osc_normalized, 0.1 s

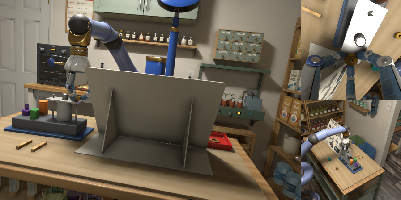R 593 72 156, 0 0 -100, -97 -23 1, 28, tips 0 -22 146, 19 11 147, -20 11 146. Base. Camera 1144 658 313, -87 -45 -18, -47 88 11

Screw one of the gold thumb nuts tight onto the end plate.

[0.000, 0.000, 0.000, 0.000, 0.000, 0.000, 0.64, 0.000, 0.013, 0.000, -0.010, -0.010, -0.002, 0.014, -0.002, -0.003, 0.000, 0.000, 0.000]
